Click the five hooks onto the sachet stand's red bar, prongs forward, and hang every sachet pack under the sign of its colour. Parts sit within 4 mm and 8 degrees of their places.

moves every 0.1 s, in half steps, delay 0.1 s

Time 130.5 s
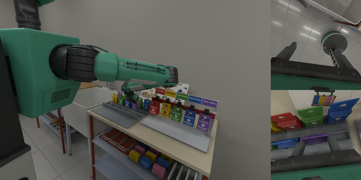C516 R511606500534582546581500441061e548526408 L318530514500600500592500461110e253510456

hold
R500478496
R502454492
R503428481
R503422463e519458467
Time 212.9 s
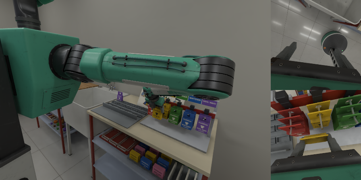C516 R550589438535582545580500440062e552512329 L318530514500600500592500461110e253510457

R508498493
hold
hold
hold
hold
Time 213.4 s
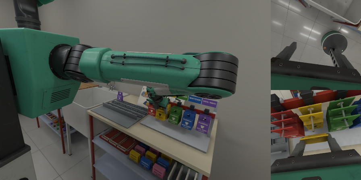C516 R553589436535582545579500439062e551511326 L318530514500600500592500461110e253510457

R498500499
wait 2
R498498499
hold
R500498500
R507500508
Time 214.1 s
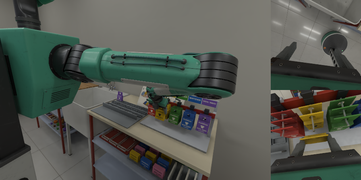C516 R553590436535582545579500439062e551511327 L318530514500600500592500461110e253510457

R516502517
R521504524
R523506525
R516510522
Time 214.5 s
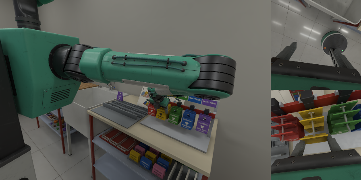C516 R556590440535582545579500439062e552513329 L318530514500600500592500461110e253510457

R511512513
R506508505
hold
hold
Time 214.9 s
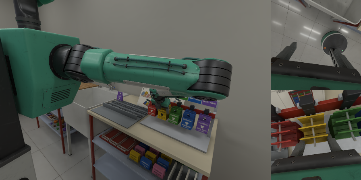C516 R559593443535582545579500439062e554515333 L318530514500600500592500461110e253510457

hold
R499498497500500500505
hold
hold
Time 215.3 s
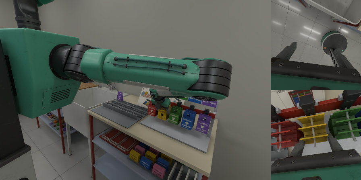C516 R559593443535582545579500439067e554515333 L318530514500600500592500461110e253510457

hold
R495488493
R487468482
R474446471
R464428466
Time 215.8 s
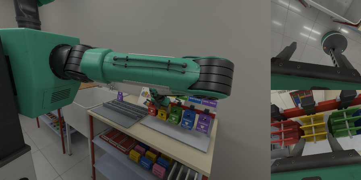C516 R557589441535582545579500439067e553513331 L318530515500600500592500461110e253510457

R453432482500500500503
R443450518
R434476554
R430492579500498500500
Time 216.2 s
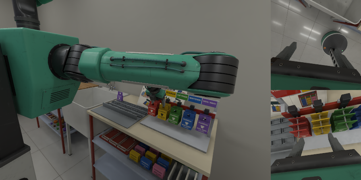C516 R547577441535582545579500439070e552511327 L318530514500600500592500461110e253510457

R429500589e532542625
R426500590
R427498588
R423502588
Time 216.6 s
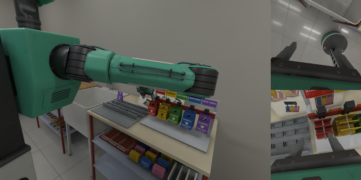C516 R532577460535582545580500440070e558519351 L318530515500600500592500461110e253510457

R427504588
R427506588
R426508590500498500500e477528632
R425510589e467526629
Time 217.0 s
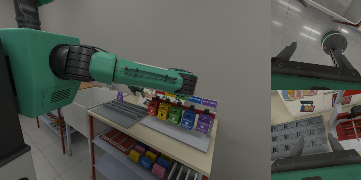C516 R516578479534582545580500440070e557528379 L318530514500600500592500461110e253510456

R426510586e461524619
R425514585e455522614
R426512586
R427512588
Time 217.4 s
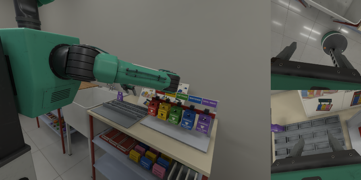C516 R501581497534582545580499440070e549533404 L318530514500600500592500461110e253510456

R427512588
R425512588503498499500
R426510586
R428510587
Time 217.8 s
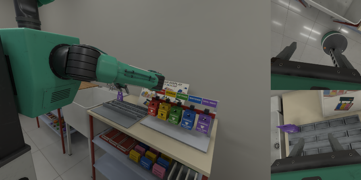C516 R485584516534582546580499441070e536537425 L318530515500600500592500461110e253510456

R431514586e418504579
R435522586
R447526576
R464528556
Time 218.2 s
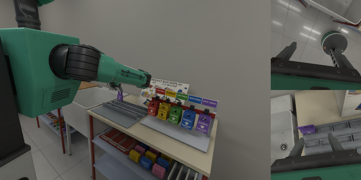C516 R471588535534582546580499441070e519538441 L318530515500600500592500461110e253510456

R481518533
R496506512
hold
hold
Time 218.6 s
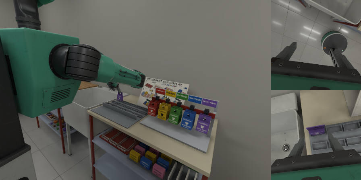C516 R467592541534582546580500441070e510540447 L318530514500600500592500461110e253510456

hold
hold
hold
R504498497
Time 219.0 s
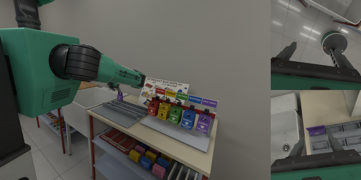C516 R467592541534582546581500441070e510540447 L318530515500600500592500461110e253510456

R505498496
hold
hold
hold
R506512505
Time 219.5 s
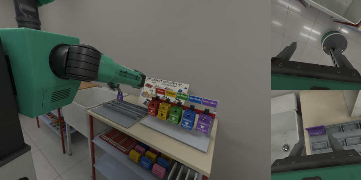C516 R468592541534582546581500441070e511540446 L318530514500600500592500461110e253510456

R513528514
R518540518
R517540520
R516536517
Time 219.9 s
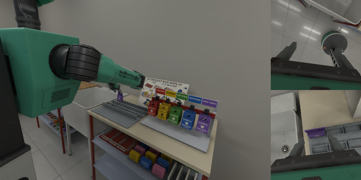C516 R470597544534582546581500441070e509542447 L318530514500600500592500461110e253510456

R514532516
R512528515
R511524513
R509514505
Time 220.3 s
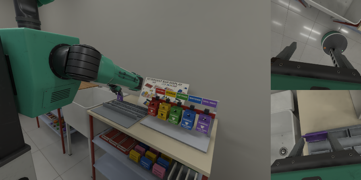C516 R472605548534582546581500441070e506545447 L318530514500600500592500461110e253510456

hold
hold
R499496497500500500497
R501496498500500500496
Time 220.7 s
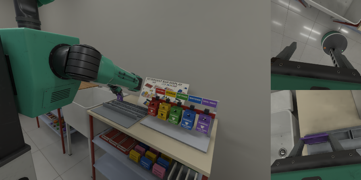C516 R473607549534582546581500441070e506546447 L318530514500600500592500461110e253510456

hold
R501498498502500501497
hold
R500498496500500500497
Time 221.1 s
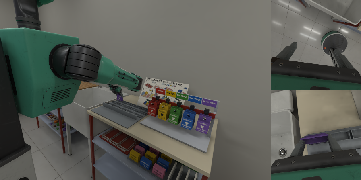C516 R473606549534582546581500441063e506546447 L318530515500600500592500461110e253510456

hold
hold
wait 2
R502476496
R504454493
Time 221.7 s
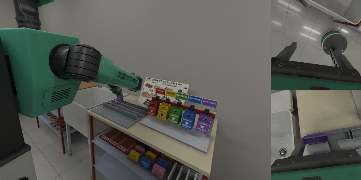C516 R473606549534582546581500441061e506546447 L318530514500600500592500461110e253510456

R508426484
R514418469
R525432443
R538462418
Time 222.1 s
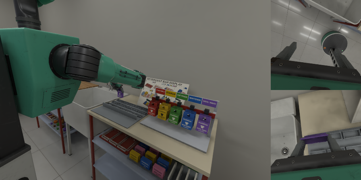C516 R475592545534582546581500441061e511540446 L318530515500600500592500461110e253510456

R547486400
R551496393e576498431
R553502390e575496424
R550502391
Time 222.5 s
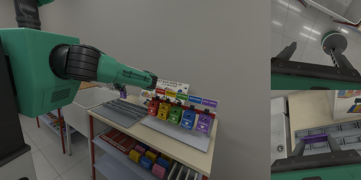C516 R484589525534582547581500441061e527539434 L318530514500600500592500461110e253510456

R551502389
R551502389
R553502388
R551502389499502502500
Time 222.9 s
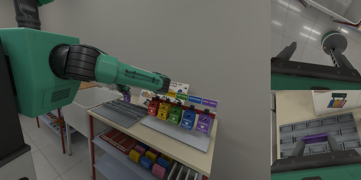C516 R495589503534582547581500441061e541538416 L318530514500600500592500461110e253510456

R551502389e548484399
R551500389e544478394
R553500390e538474387
R554502391
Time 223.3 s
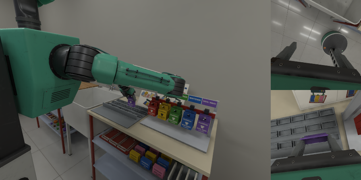C516 R505589480534582547580501440061e552535394 L318530514500600500592500461110e253510456

R559502395
R568500400
R577498412
R586498421
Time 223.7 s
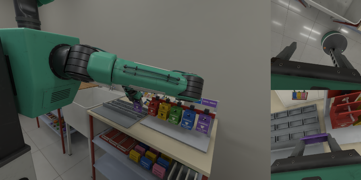C516 R518589459534582546580500440061e558529367 L318530514500600500592500461110e253510456

R593500424
R596500428
R598500429500502500500
R598500429
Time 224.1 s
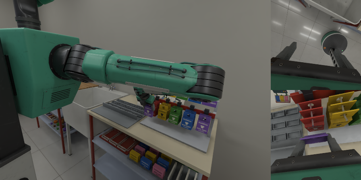C516 R537589444534582546580500440061e556519340 L318530514500600500592500461110e253510456

R597498431
R594498432
R596498432e466466435
R597498431e466472444
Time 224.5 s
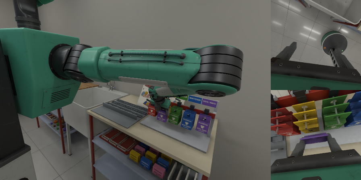C516 R558589430534582546580500440061e549508322 L318530514500600500592500461110e253510457

R595498430e468472452
R593500429e473470461
R594498432e477474470
R594500432501502498500
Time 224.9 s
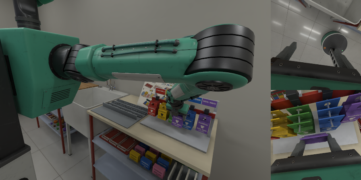C516 R578589415534582546580500440061e542502311 L318530514500600500592500461110e253510457

R594498432
R590498434
R572498447
R549498462
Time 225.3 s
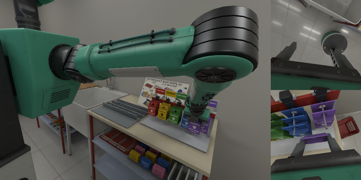C516 R597589402535582546580500439061e539497308 L318530514500600500592500461110e253510457

R524498479
hold
hold
hold
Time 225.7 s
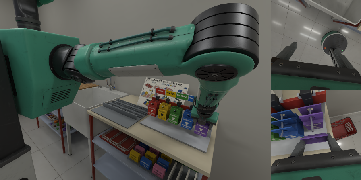C516 R602589398535582546580500439061e539496307 L318530514500600500592500461110e253510457

hold
hold
R496498500
hold
hold
